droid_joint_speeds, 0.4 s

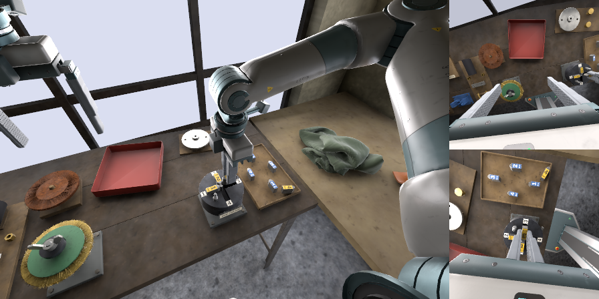R joints 107 36 -106 130 -83 77 -5, 450 -134 940, 0 0 -100, -99 -12 0, 13. L joints 110 42 -83 111 -68 103 -107, 519 199 1123, 0 0 -100, 0 -100 0, 128. Torso joints 661. Base. Camera 133 -23 1388, 67 -20 -72, -29 -96 0

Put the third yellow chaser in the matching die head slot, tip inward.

[-0.02, 0.00, -0.01, 0.00, -0.03, -0.01, -0.02, 1.00, 0.00, 0.00, 0.00, 0.00, 0.00, 0.00, 0.00, 0.00, 0.000, 0.000, 0.000, 0.000]
